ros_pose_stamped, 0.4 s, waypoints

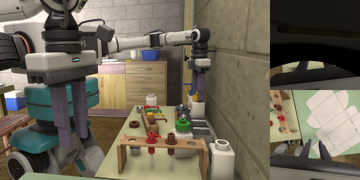R 375 -306 184, 0 0 -100, 0 -100 0, 34. L 524 292 127, 0 0 -100, 48 -88 0, 46. Base. Camera 649 -574 359, -44 87 -23, 90 44 -3
right_pose: {position: {x: 0.3751, y: -0.3064, z: 0.1839}, orientation: {x: 1.000, y: 0.000, z: 0.001, w: 0.001}}
right_gripper: {position: 0.0337}
left_pose: {position: {x: 0.5242, y: 0.2925, z: 0.1271}, orientation: {x: 0.969, y: 0.248, z: 0.002, w: 0.001}}
left_gripper: {position: 0.0457}
base: {forward: 0.0000, left: 0.0000, turn_left: 0.000}

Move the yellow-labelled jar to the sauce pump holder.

right_pose: {position: {x: 0.3750, y: -0.3064, z: 0.1838}, orientation: {x: 1.000, y: 0.000, z: 0.001, w: 0.001}}
left_pose: {position: {x: 0.5246, y: 0.2927, z: 0.1078}, orientation: {x: 0.984, y: 0.178, z: 0.001, w: 0.000}}
left_gripper: {position: 0.0358}
